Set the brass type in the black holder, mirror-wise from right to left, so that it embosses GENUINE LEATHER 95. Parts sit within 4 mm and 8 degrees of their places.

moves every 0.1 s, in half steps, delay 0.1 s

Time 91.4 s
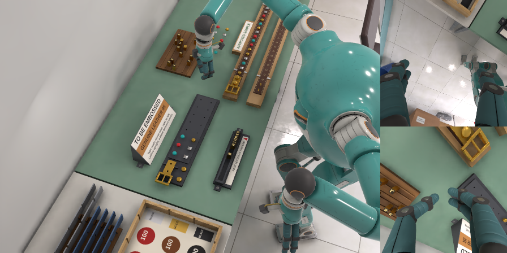C553 R513824565501600496540496408017t500482645i512516647m488517647e561753625 L564789381500600500491500600126t500575645i512426647m488426647e629764366

R464506614500512500500
R465508611501512502500e533500522
R465510611501510502500
R465512611501510502500
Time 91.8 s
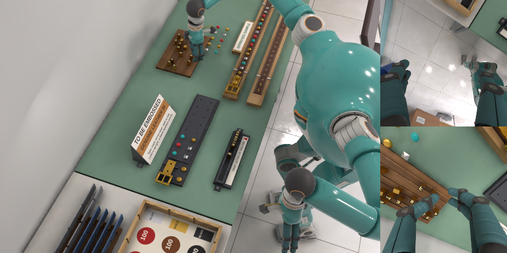C553 R505826590501600496531496405017t500482645i512516647m488517647e568754630 L564789381500600500491500600126t500575645i512426647m488426647e629763366

R468514603501510502500
R472514583
R482516558501504502500
R491518532
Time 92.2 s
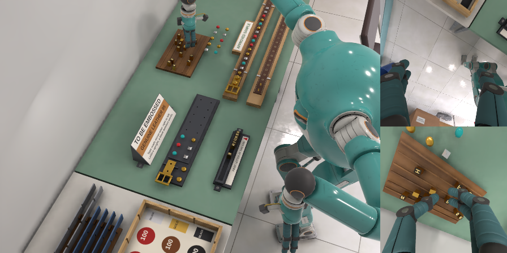C553 R498828609500600496526496404017t500482645i512516647m488517647e569756632 L564789381500600500491500600126t500575645i512426647m488426647e629763366

R495516515
R497512503
R499506498
hold
